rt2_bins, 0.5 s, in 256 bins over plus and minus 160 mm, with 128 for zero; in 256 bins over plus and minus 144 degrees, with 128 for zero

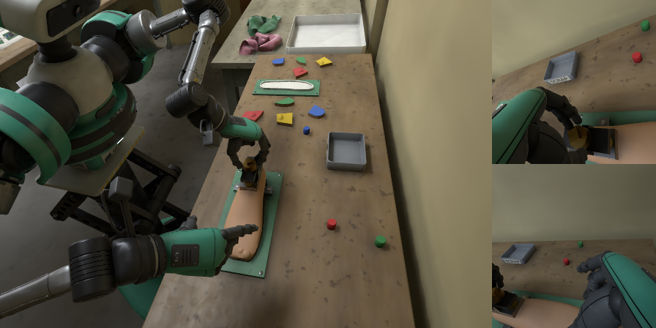R 470 -246 154, 2 77 -64, 100 -2 0, 72, tips 15 -12 123, 15 106 124, 6 43 75, -10 40 67, -21 39 59. L 474 -45 117, -2 0 -100, -85 -53 1, 31, tips 12 -23 124, 23 -69 125, 6 -69 124, -10 -43 56, -22 -42 51. Base. Camera 626 -513 595, -23 68 -70, 97 22 -11

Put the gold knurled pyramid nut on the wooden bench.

0 128 128 128 128 128 128 65 128 128 128 128 128 128 128 128 128 128 128 128 128 128 128 129 129 130 128 127 74 147 130 129 128 128 126 128 129 126 129 128 129 133 128 129 132 128 128 128
